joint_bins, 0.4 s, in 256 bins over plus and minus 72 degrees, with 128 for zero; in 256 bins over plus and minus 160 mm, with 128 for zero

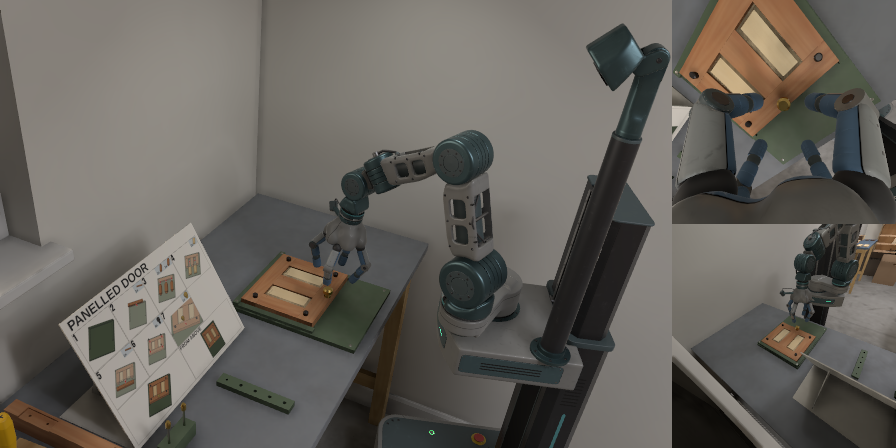R joints -59 95 11 119 -5 43 165, 448 -51 924, 14 -2 -99, -94 30 -14, 80, tips 0 -49 157, 49 0 157, 0 50 157, -49 0 158. Torso joints 577. Base. Camera 418 1279 1850, 3 -86 -51, -99 -9 10

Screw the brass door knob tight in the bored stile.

124 143 110 140 117 122 126 127 128 128 128 128 128 128 128 128 128 128 128 128 128 128 128 128
